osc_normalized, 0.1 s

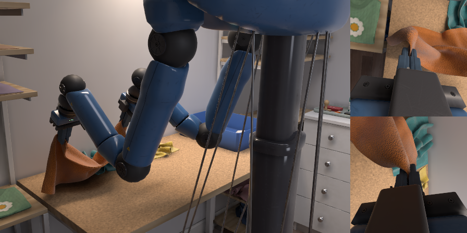R 535 -126 218, 49 -9 -87, 85 -16 50, 8. L 572 146 218, 44 -14 -88, -20 -98 5, 5. Base. Camera -388 924 615, 53 -81 -26, -84 -55 1

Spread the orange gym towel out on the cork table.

[-0.024, -0.079, 0.073, -0.008, -0.047, 0.007, 0.89, -0.023, -0.009, 0.073, 0.000, -0.053, 0.009, 1.00, 0.000, 0.000, 0.000]
